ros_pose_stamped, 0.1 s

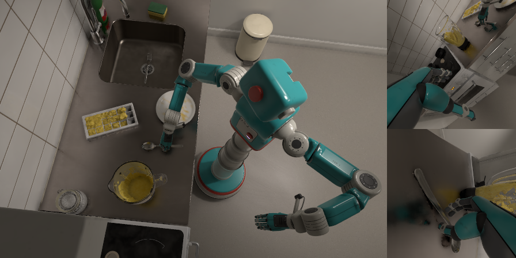R 323 -203 18, 28 -20 -94, 59 81 0, 18, tips 10 17 82, 16 45 83, 4 45 83, -7 26 44, -14 26 40. L 248 272 282, 0 0 -100, -77 64 0, 63, tips 10 8 81, 14 -69 82, 3 -70 83, -8 -70 80, -19 -69 68. Camera 484 107 1153, -26 -24 -94, -77 63 5
right_pose: {position: {x: 0.3231, y: -0.2028, z: 0.0180}, orientation: {x: 0.305, y: 0.936, z: -0.054, w: 0.164}}
right_gripper: {position: 0.0181}
right_thumb: {thumb_x: 0.0096, thumb_y: 0.0168, thumb_z: 0.0819}
right_index: {index_x: 0.0158, index_y: 0.0449, index_z: 0.0828}
right_middle: {middle_x: 0.0039, middle_y: 0.0448, middle_z: 0.0827}
right_ring: {ring_x: -0.0065, ring_y: 0.0264, ring_z: 0.0439}
right_little: {little_x: -0.0143, little_y: 0.0260, little_z: 0.0399}
left_pose: {position: {x: 0.2481, y: 0.2718, z: 0.2817}, orientation: {x: -0.424, y: 0.906, z: -0.001, w: 0.000}}
left_gripper: {position: 0.0634}
left_thumb: {thumb_x: 0.0099, thumb_y: 0.0076, thumb_z: 0.0813}
left_index: {index_x: 0.0139, index_y: -0.0695, index_z: 0.0821}
left_middle: {middle_x: 0.0026, middle_y: -0.0698, middle_z: 0.0827}
left_ring: {ring_x: -0.0083, ring_y: -0.0702, ring_z: 0.0802}
left_little: {little_x: -0.0186, little_y: -0.0687, little_z: 0.0676}

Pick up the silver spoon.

right_pose: {position: {x: 0.3231, y: -0.2027, z: 0.0179}, orientation: {x: 0.306, y: 0.936, z: -0.054, w: 0.164}}
right_gripper: {position: 0.0097}
right_thumb: {thumb_x: 0.0096, thumb_y: 0.0208, thumb_z: 0.0819}
right_index: {index_x: 0.0159, index_y: 0.0399, index_z: 0.0828}
right_middle: {middle_x: 0.0039, middle_y: 0.0398, middle_z: 0.0827}
right_ring: {ring_x: -0.0065, ring_y: 0.0264, ring_z: 0.0441}
right_little: {little_x: -0.0142, little_y: 0.0260, little_z: 0.0399}
left_pose: {position: {x: 0.2481, y: 0.2718, z: 0.2815}, orientation: {x: -0.424, y: 0.906, z: -0.002, w: 0.000}}
